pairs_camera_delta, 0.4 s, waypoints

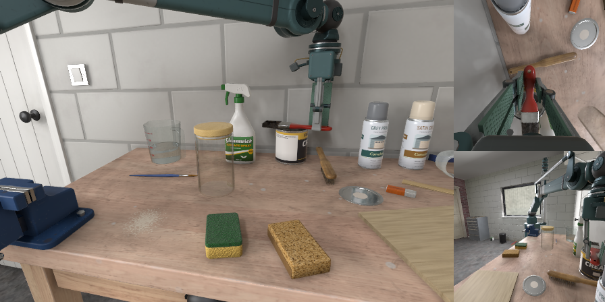R 292 -93 791, 3 95 31, -44 29 -85, 30. Camera 316, -4 -95 -32

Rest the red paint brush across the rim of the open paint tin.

position x=+0 y=+1 z=+0 rotation rx=+0.1 ry=+0.2 rz=-0.5 grip=+30
